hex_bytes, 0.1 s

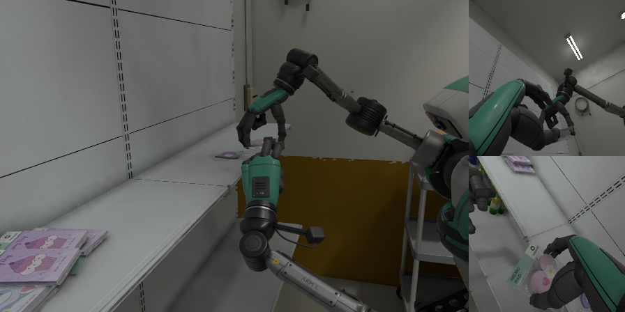R 69 205 943, 0 100 -1, -97 0 -22, 73, tips 15 3 125, 24 90 125, 6 92 125, -10 43 56, -22 42 51. L 88 212 786, 29 -5 96, 12 99 2, 42, tips 15 -18 124, 24 -75 126, 6 -76 125, -10 -40 62, -21 -40 57. Camera 1426, -1 25 97, 100 3 0

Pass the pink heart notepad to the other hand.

6F683E81C8057F589662C8008008008008008008008008008008008008008008008288037A9800800800844800800800800800800800800800800800800800800800
